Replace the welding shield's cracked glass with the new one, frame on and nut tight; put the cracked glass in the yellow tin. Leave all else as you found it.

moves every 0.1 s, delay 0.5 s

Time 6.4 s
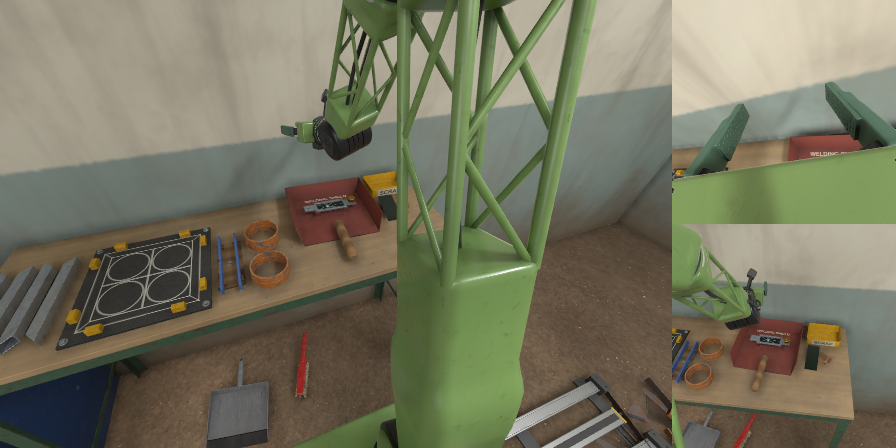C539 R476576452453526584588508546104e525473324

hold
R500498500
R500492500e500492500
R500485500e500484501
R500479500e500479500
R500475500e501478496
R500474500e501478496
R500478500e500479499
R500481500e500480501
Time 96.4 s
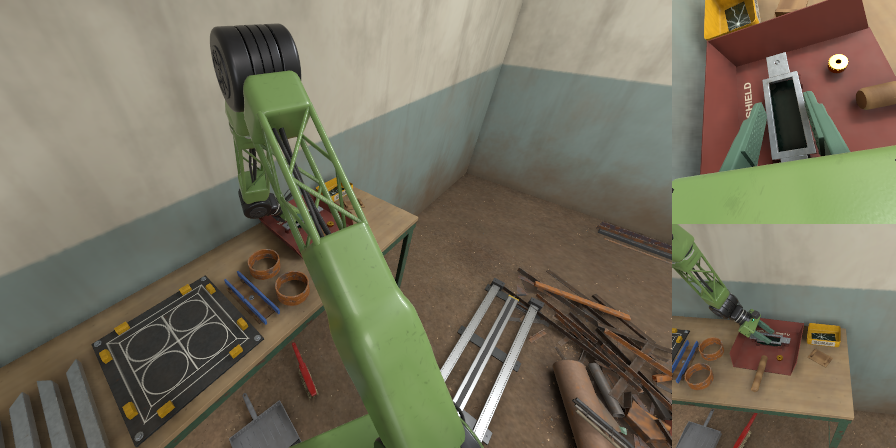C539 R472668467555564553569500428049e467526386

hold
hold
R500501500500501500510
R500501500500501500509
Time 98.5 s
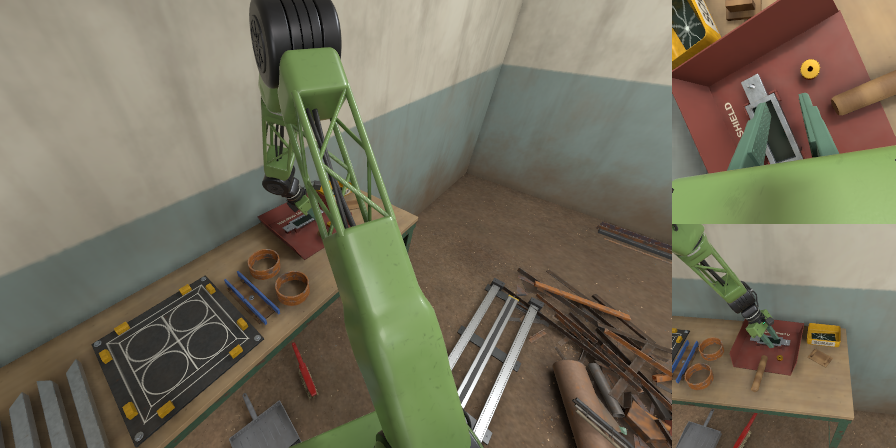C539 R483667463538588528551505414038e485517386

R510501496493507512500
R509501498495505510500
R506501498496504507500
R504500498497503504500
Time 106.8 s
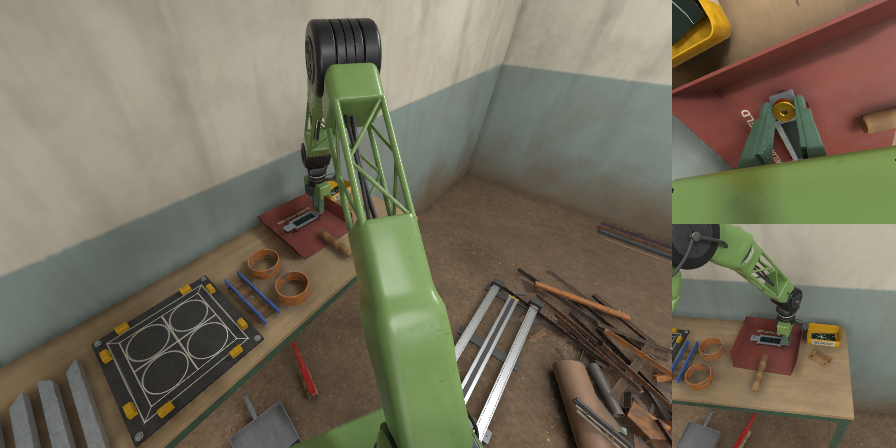C539 R483673478501600500555500417025e504525401

R500500500501540500500
R500500500500540500500
R500500500500540500500
R500500501500540500500
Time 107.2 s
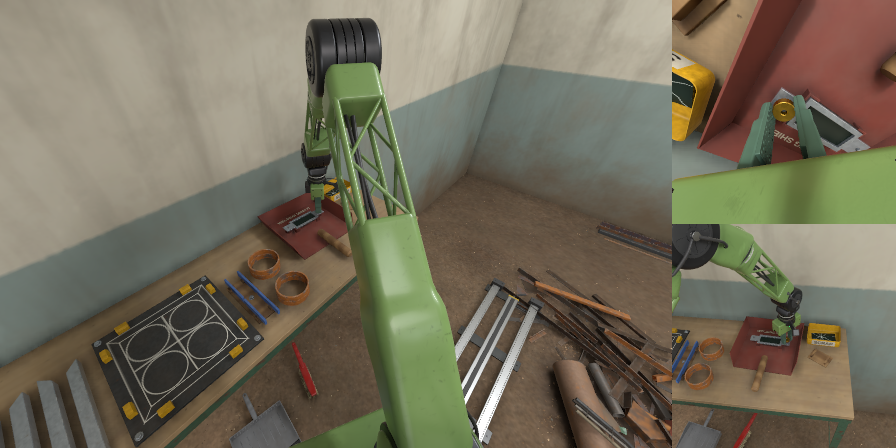C539 R483673478500600500499500400025e504525401

R500500500500539500500
R500500500501539500500
R500500500501540500500
R500500500500540500500
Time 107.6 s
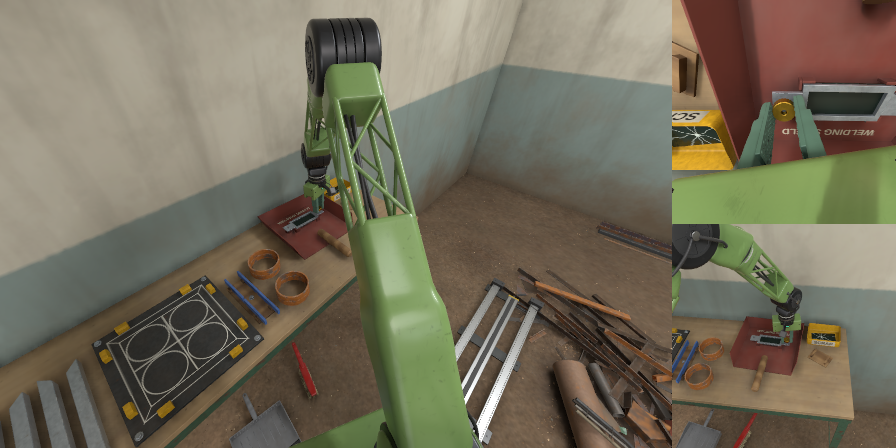C539 R483673478500600500443501418025e504525401

R500500500500540500500
R500500500500541500500
R500500500500542501500
R500500500500541501500
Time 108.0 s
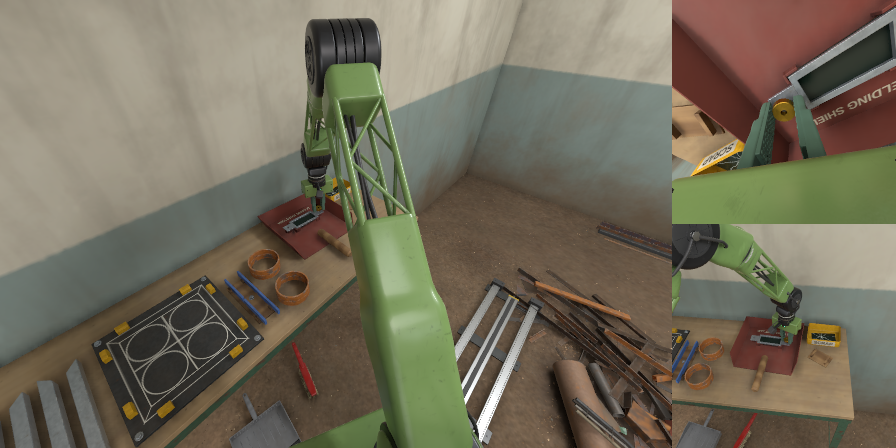C539 R483673478501600501406501465025e504525401

R500500500500541500500
R500500500500541500500
R500500500501541500500
R500500500501542500500
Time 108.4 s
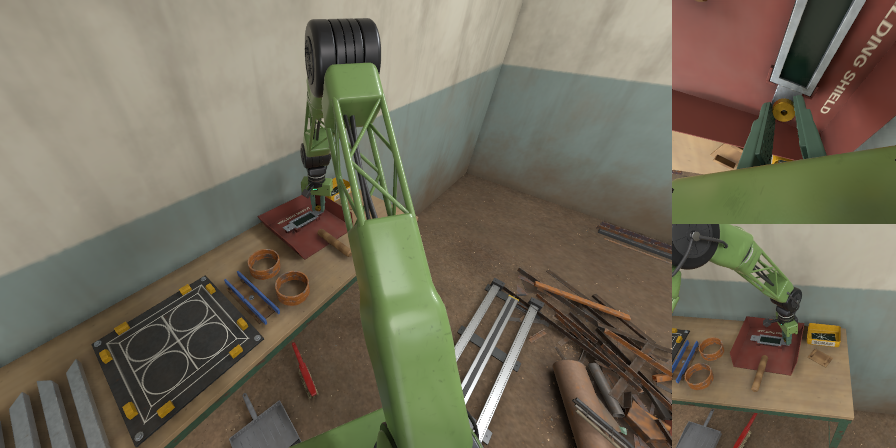C539 R483673478501600500403501525025e504525401

R500500500500542500500
R500500500500541501500
R500500500501541501500
R500500500500541500500
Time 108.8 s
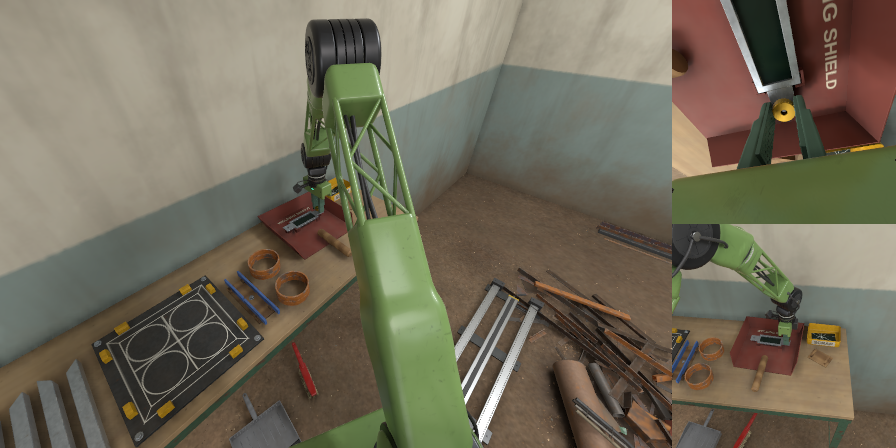C539 R483673478500600500436500577025e504525401

R500500500500541500500
R500500500500541500500
R500500500500541500500
R500500500500542500500
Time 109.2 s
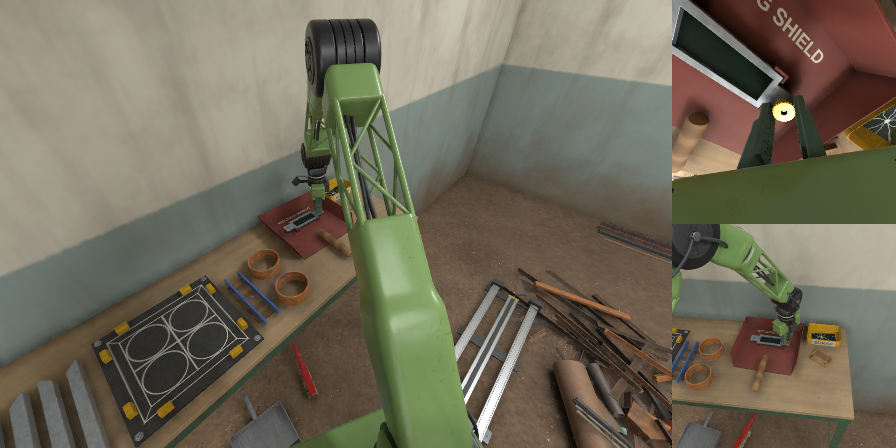C539 R483673478500600500494500600025e504525401

R500500500500541500510
R500500500500527500508
R500500500500511500500
hold
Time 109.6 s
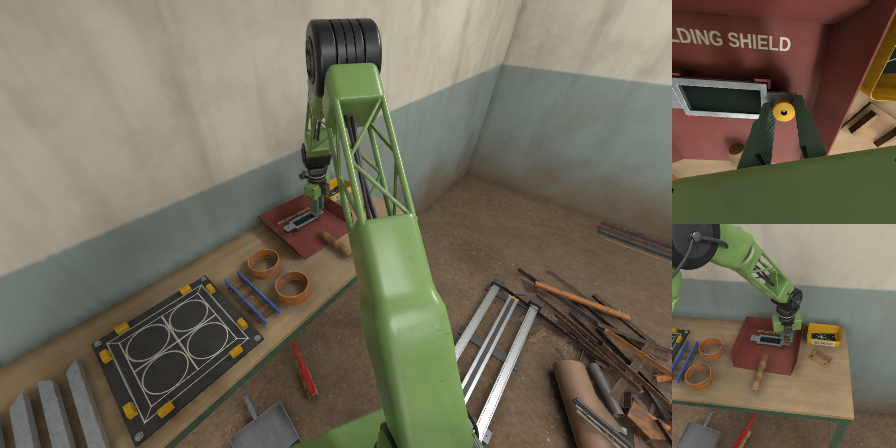C539 R483673478500600500553500585025e504525401

hold
hold
R500500500500483500500
R500500500500466500500
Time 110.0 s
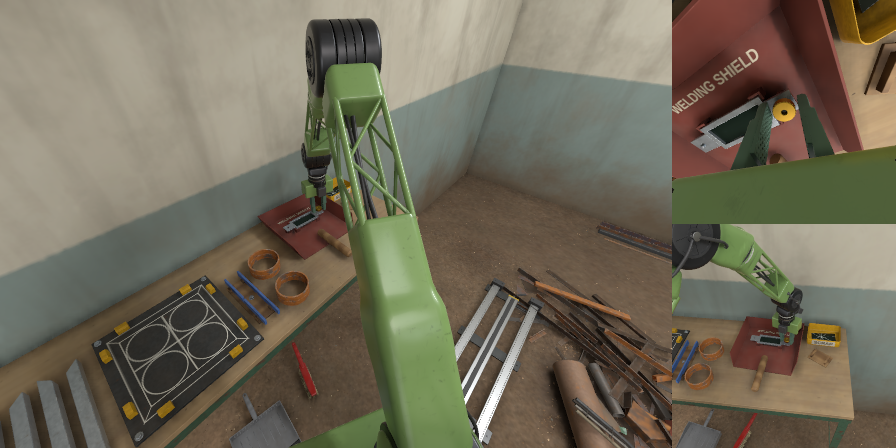C539 R483673478500600500589500545034e504525401

R500500500500460500500
R500500500500460500500
R500500500500460500500
R500500500500460500500
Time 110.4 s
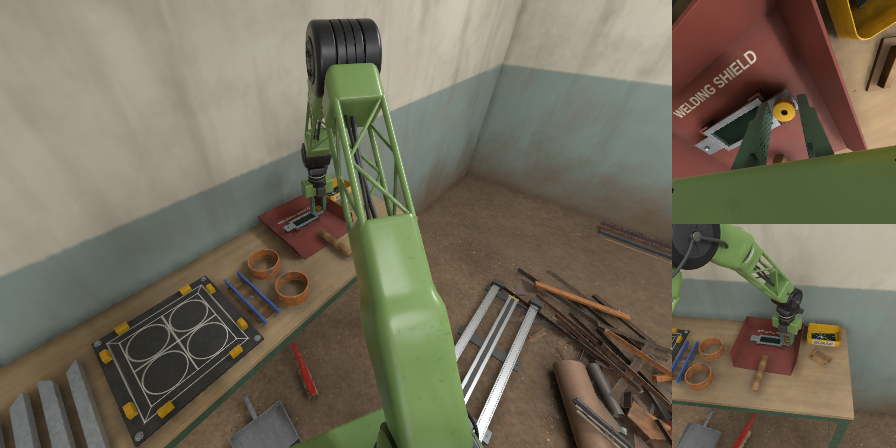C539 R483673478500600500589500546033e504525401

R500500500500460500500
R500500500500460500500
R500500500500460500500
R500500500500460500500
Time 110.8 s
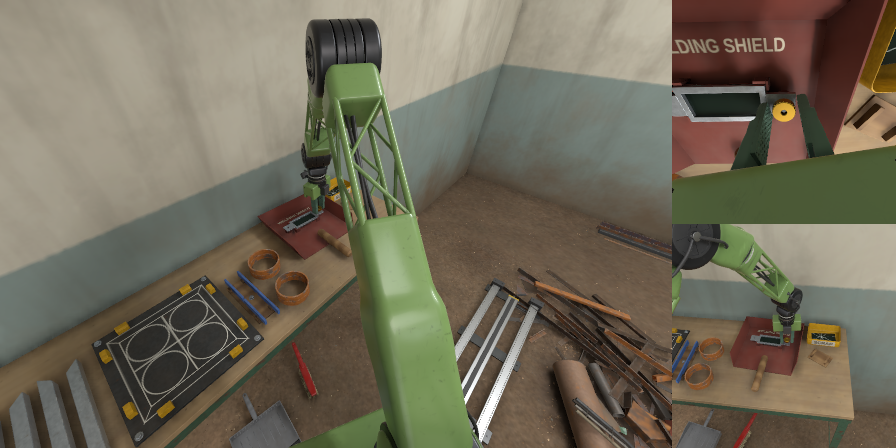C539 R483673478500600500548500588033e504525401

R500500500500460500500
R500500500500460499500
R500500500500460499500
R500500500500460500500
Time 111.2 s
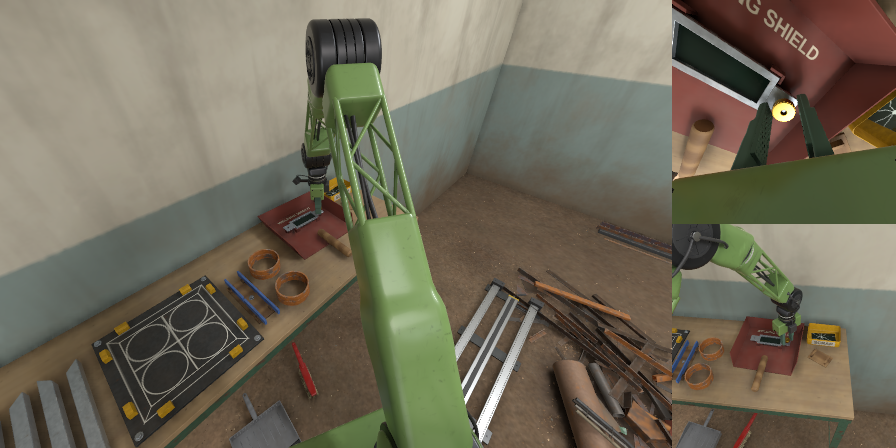C539 R483673478500600500489500599033e504525401

R500500500500460500500
R500500500500460500500
R500500500500460500500
R500500500500460500500
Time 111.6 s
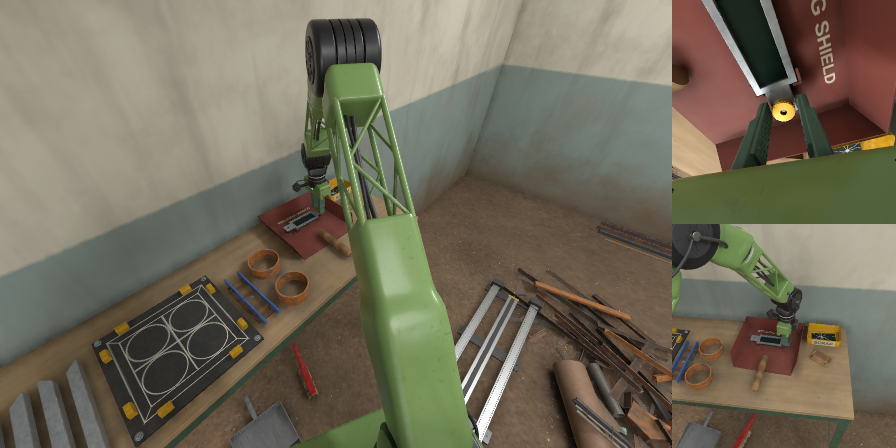C539 R483673478501600500434500575033e504525401

R500500500500460500500
R500500500500460499500
R500500500500460499500
R499500500499460500500
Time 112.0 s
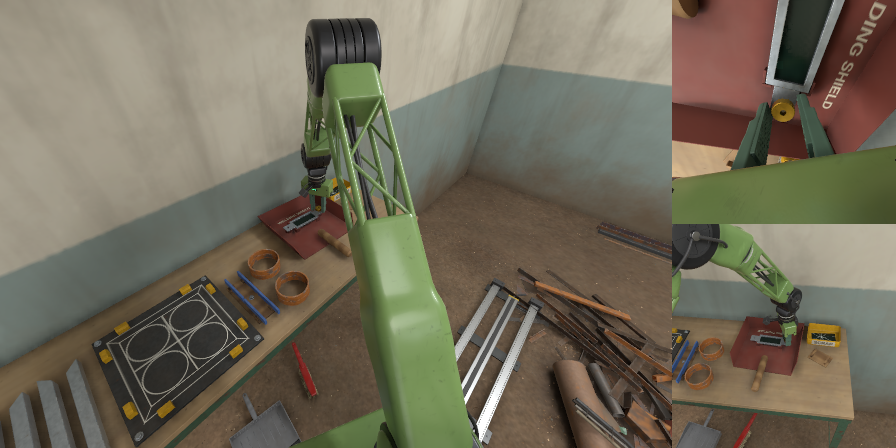C539 R483673478500600501405500531033e504525401

R500500500499460500500
R501500500500460500500
R500500500500460500500
R500500500500460500500
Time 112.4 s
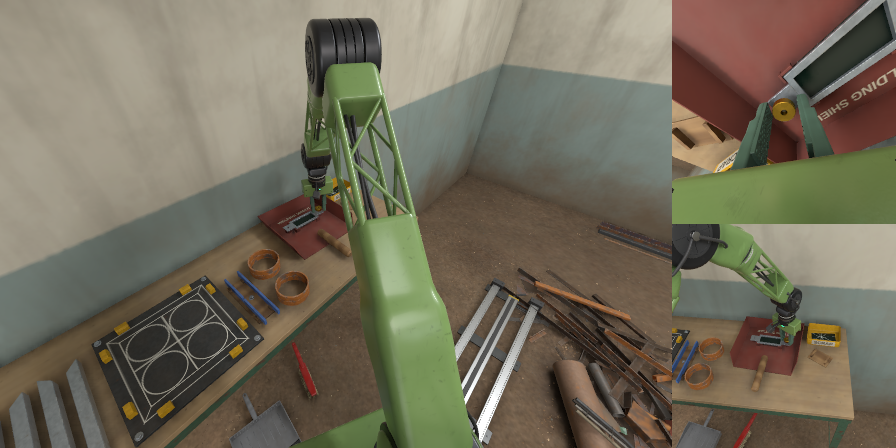C539 R483673478500600501404501471033e504525401

R500500500500460500500
R500499500500460500500
R500500500500460500500
R500501500500460500500
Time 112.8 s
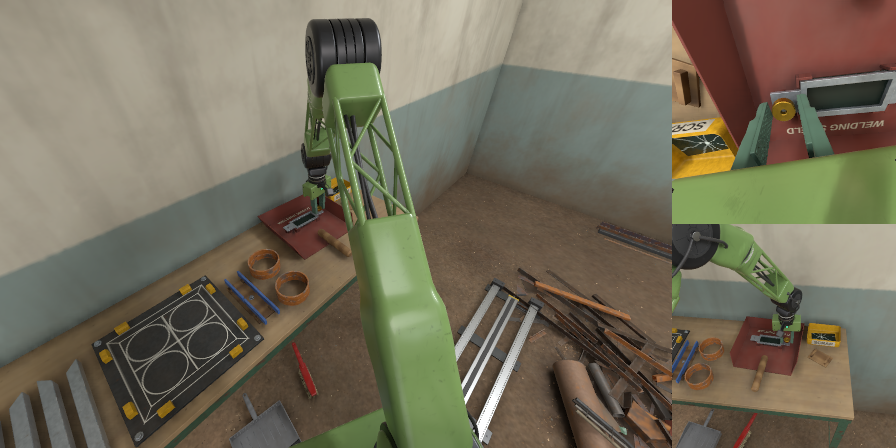C539 R483673478500600500444500417033e504525401

R500500500500460500500
R500500500500460500500
R500500500500460500500
R500500500500460500500
